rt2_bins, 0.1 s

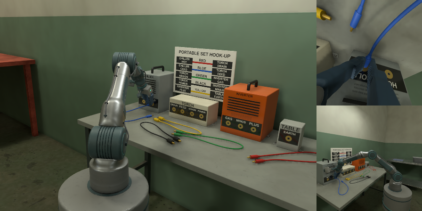R 775 262 920, 49 -6 -87, 14 99 0, 12. Base. Camera -656 -577 1405, 84 45 -29, 48 -88 2

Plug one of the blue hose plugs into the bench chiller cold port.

0 130 128 128 128 128 128 255 128 128 128
